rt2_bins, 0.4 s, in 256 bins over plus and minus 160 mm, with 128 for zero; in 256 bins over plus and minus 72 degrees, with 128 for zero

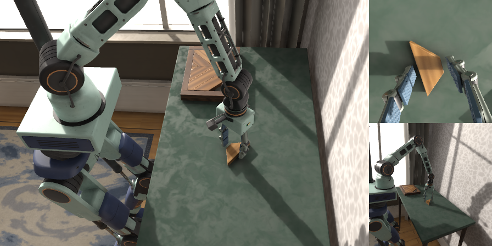R 465 51 32, -1 0 -100, -80 60 1, 60. Base. Camera 476 -649 1000, -14 62 -77, 99 12 -8

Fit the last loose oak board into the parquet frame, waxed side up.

0 128 128 128 128 128 128 188 128 128 128
